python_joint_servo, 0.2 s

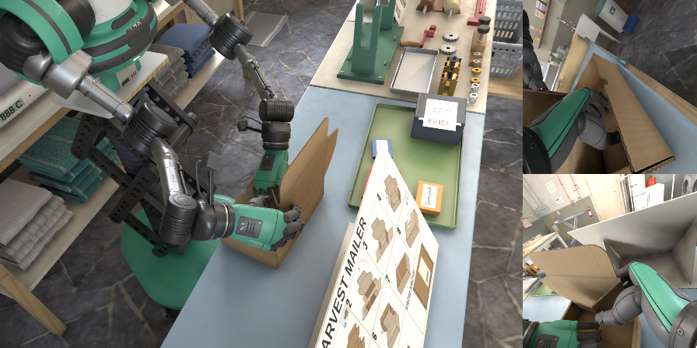R joints 45 -10 50 84 -157 97 172, 579 -268 162, 9 81 -58, 99 -13 -4, 41, tips 14 5 125, 21 60 124, 4 61 124, -12 58 122, -27 60 109. L joints 51 -1 -61 60 62 -52 -61, 512 -163 19, 33 -7 -94, 14 99 -3, 44, tips 15 -18 125, 21 -79 125, 4 -76 125, -12 -75 121, -27 -78 109. Torso joints 334. Base. Camera 778 -721 784, -32 61 -73, 92 39 -9
right.servo_j([0.780, -0.182, 0.865, 1.469, -2.734, 1.687, 3.006])
right.gripper.move(0.041)
right.move_thumb(0.014, 0.005, 0.125)
right.move_index(0.021, 0.060, 0.124)
right.move_middle(0.004, 0.061, 0.124)
right.move_ring(-0.012, 0.058, 0.122)
right.move_little(-0.027, 0.060, 0.109)
left.servo_j([0.897, -0.014, -1.062, 1.054, 1.076, -0.909, -1.072])
left.gripper.move(0.044)
left.move_thumb(0.015, -0.018, 0.125)
left.move_index(0.021, -0.079, 0.125)
left.move_middle(0.004, -0.076, 0.125)
left.move_ring(-0.012, -0.075, 0.121)
left.move_little(-0.027, -0.078, 0.109)
torso.move(0.334)
base.move(0.000, 0.000, 0.000)

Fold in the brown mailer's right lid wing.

right.servo_j([0.780, -0.184, 0.864, 1.468, -2.735, 1.684, 3.009])
right.gripper.move(0.037)
right.move_thumb(0.015, 0.007, 0.125)
right.move_index(0.021, 0.058, 0.124)
right.move_middle(0.004, 0.060, 0.124)
right.move_ring(-0.012, 0.057, 0.122)
right.move_little(-0.027, 0.059, 0.109)
left.servo_j([0.895, -0.022, -1.064, 1.024, 1.082, -0.901, -1.091])
left.gripper.move(0.048)
left.move_thumb(0.017, -0.017, 0.125)
left.move_index(0.022, -0.082, 0.126)
left.move_little(-0.028, -0.078, 0.109)
